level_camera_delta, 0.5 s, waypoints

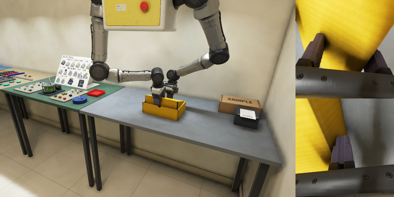R 159 444 1103, -12 97 -23, 45 26 86, 0. L 83 399 1004, 13 96 26, -44 29 -85, 70. Base. Camera 503, 1 37 93, 100 -2 0

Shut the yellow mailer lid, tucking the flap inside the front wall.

R500500500500500500501 L492514485481499510524 B500500500
